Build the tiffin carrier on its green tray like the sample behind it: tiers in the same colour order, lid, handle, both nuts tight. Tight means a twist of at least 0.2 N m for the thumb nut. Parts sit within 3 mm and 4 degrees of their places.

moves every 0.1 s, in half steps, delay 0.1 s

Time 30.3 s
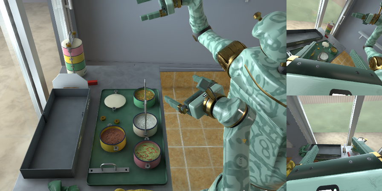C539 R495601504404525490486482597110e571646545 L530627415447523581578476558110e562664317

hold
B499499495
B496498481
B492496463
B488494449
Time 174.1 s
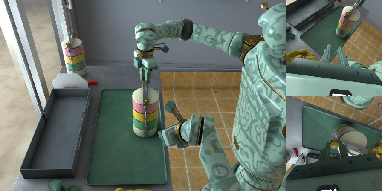C539 R502669478500600500539500408034e547635530 L518662399465571562587500549022e566649304

R500500500500502500500
hold
hold
hold
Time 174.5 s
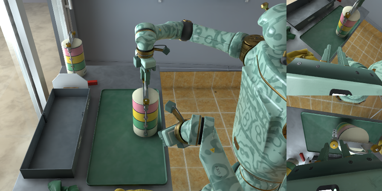C539 R502669478500600500536500407034e547635530 L518662399465571562587500549022e566649304

R502500499500456500500 L500500525505492505478
R502500499500410500500 L499500552509484510500
R501498502498396501500 L498500571512480515500
R501498502498396501500 L498500581515478519500
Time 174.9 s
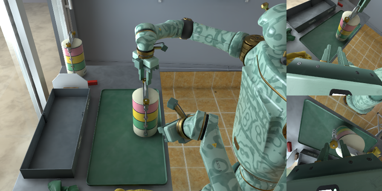C539 R502669478500600499579500439034e548632531 L517662409454564562582502558022e561652309

R502498499500398500500 L500500587518476520500
R502498499500398500500 L498500587518474520500
R500498500500396500500 L498498587518474520500e461562605
R500500500500396500500 L500498587518474520500e472566615
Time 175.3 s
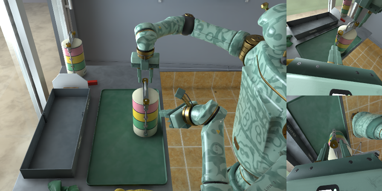C539 R502669478501600499599500514034e549627531 L517662428435548559569505573000e551664329

R502498499500396500500 L499498585518474520500
R502498499500396500500 L499500585518474520500
R502498499500396500500 L501500584516472521500
R500498500498396501500 L501500582515474519500
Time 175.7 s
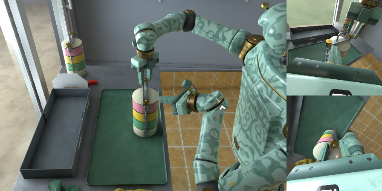C539 R502669477501600500559500581034e549623531 L516662446418530549552503585000e549676355

R501498502498396501500 L495506576515478517500
R502500501500396500500 L488514565512482515500
R501500498500396500500 L480522542507488511500
R499498498500396500500 L476526521
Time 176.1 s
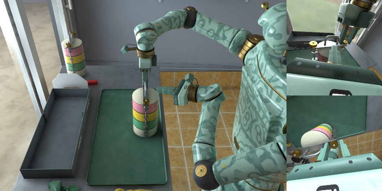C539 R503669478501600500483501598034e550619531 L513665460409517539539500592000e551679372

R500498500500396500500 L483518506
R502498499500396500500
R502498499500396500500
R502498499500396500500
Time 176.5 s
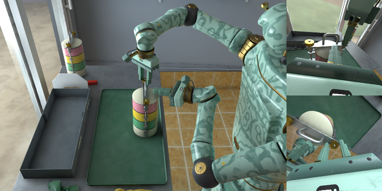C539 R502669477500600500417500556034e551616531 L511667461409517539539500592000e551679372

R500498500500396500500
R500498500498396501500
R502500499499396498500
R502500499500396500500
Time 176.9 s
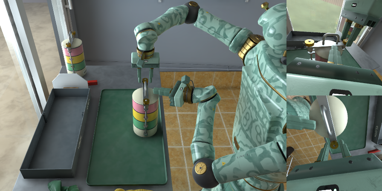C539 R502669477500600500402500479034e551614531 L511667461409517539539500592000e551679372

R500498500500396500500
R500498500500398500500
R502498499500396500500
R502498499500396500500
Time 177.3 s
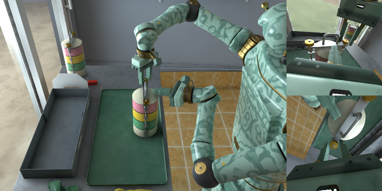C539 R502669477500600499456499410034e552612530 L511667461409517539539500592000e551679372

R500498500500396500500
R502500499500404500500
R502500499502440499500
hold
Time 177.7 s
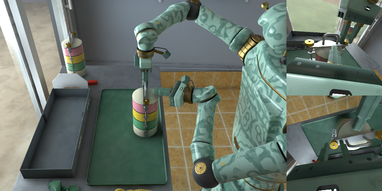C539 R502669477500600500511500401034e552610530 L511667461409517539539500592000e551679372

R500498500500498500500
hold
L502500499
L502506499
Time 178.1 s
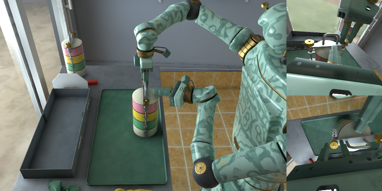C539 R502669477500600500511499401034e552610530 L511667461409517539539500592000e551679372

L502510499
L500512500
L500514500
L502514499
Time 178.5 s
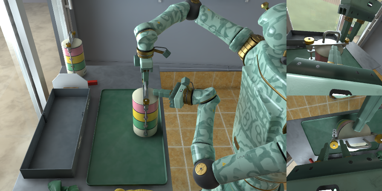C539 R502669477500600500511500401034e552610530 L511670461409516539539500592000e551680371

L502516499
L498516501
hold
hold
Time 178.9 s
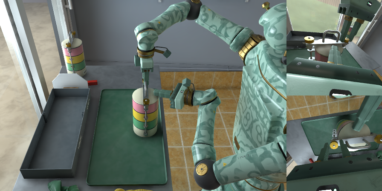C539 R503669477500600500511500401034e552610530 L512670461409515539539500592000e551680371

hold
R500500500500500500466
R500500500500506500500 L498520499
R498500501500538500500 L498522499
R498500501500574500500
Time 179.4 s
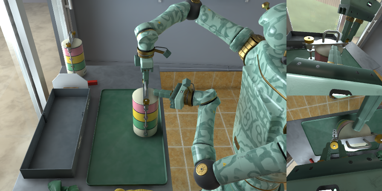C539 R503669477500600500505500400023e552610530 L512670461409514539539500592000e551680371

R498500501500590500500
R498500501500592500500 L496522501
R498500501500594500500
R498500501500592500500
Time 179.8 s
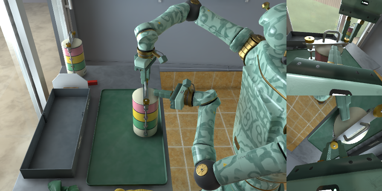C539 R503669477500600500441500419023e551612530 L512670461409513539539500592000e551680370

R498500501500592500500
R500500500500594500500
R501500502500592500500
R501500502500592500500
